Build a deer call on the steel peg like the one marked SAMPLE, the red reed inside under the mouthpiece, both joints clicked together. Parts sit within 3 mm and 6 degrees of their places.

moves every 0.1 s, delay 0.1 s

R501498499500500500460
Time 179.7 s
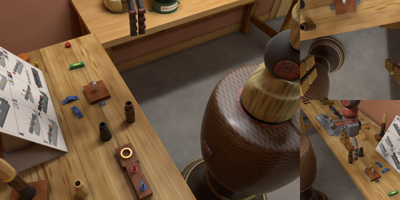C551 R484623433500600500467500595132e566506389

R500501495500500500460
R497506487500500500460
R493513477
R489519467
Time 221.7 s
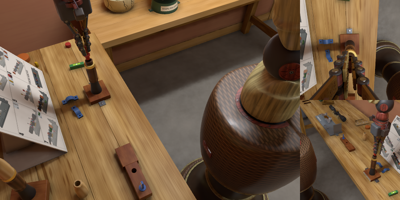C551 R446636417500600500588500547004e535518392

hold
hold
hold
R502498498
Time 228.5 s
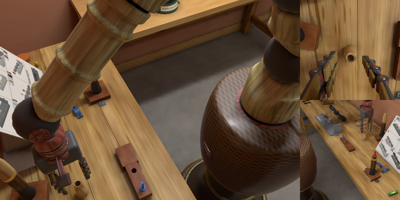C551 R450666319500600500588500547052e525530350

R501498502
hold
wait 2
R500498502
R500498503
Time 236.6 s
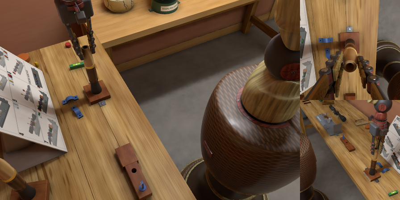C551 R447637416500600500588500547029e535519391

hold
R502503499
R502497499
R502491499
R503486499
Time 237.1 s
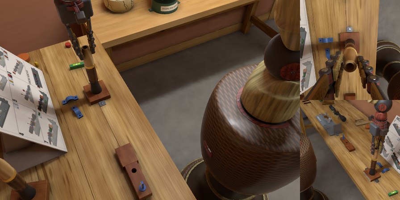C551 R447637416500600500588500547029e536518391

R504487499
hold
hold
hold
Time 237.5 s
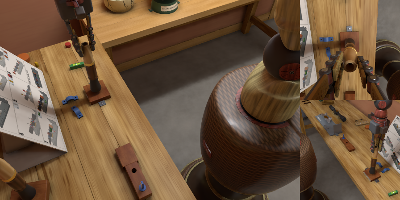C551 R447634415500600500588500547029e538517391

hold
hold
R501502499
R501506499
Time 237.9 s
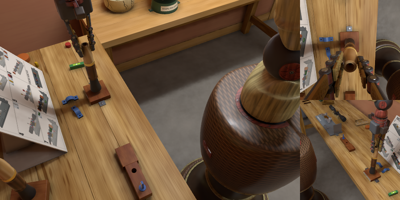C551 R447634416500600500588500547029e537517391

R501507500
R501503500500500500514
R502500500
hold
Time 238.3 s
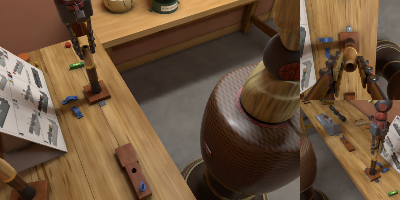C551 R447637416501600500588500547029e536518391

R502498499
hold
hold
hold
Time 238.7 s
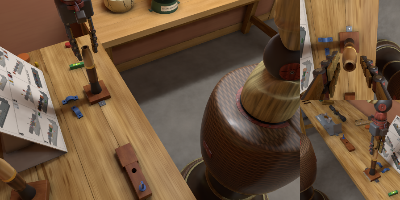C551 R447637416500600500588500547043e536518391

hold
R502490499500500500540
R502481499500500500540
R502469499500500501540
R504462499500500500540
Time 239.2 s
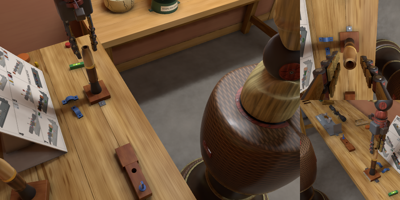C551 R447632415500600500588500547043e539516390

R512459497500500500540
R522464494500500500540
R529473492500500500540
R529482492500500500540
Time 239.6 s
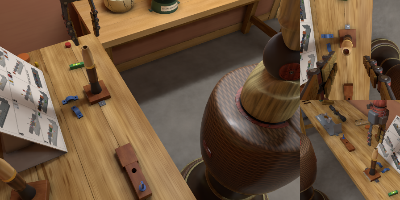C551 R453617414500600500588500547064e550510387

R523490493500500499540
R515494495500500499533
R508497497
hold
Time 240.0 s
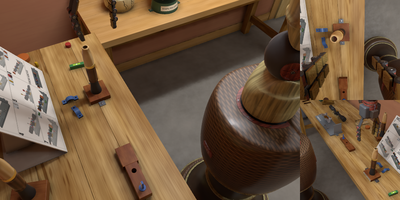C551 R461614412500600500588500547099e556508385

hold
hold
hold
hold
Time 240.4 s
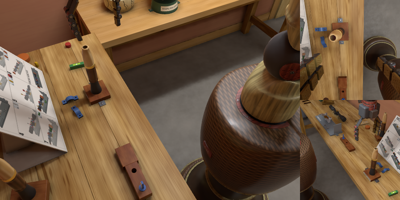C551 R462614412500600500588500547110e556508385

hold
hold
hold
hold
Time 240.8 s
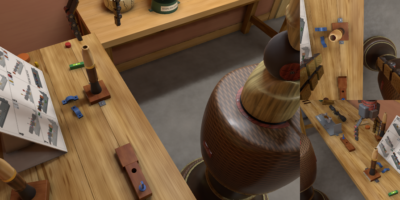C551 R462614412500600500588500547110e556508385

hold
hold
hold
hold
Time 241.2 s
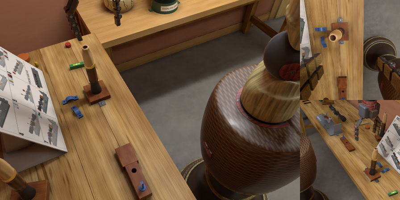C551 R462614412500600500588500547110e556508385

done
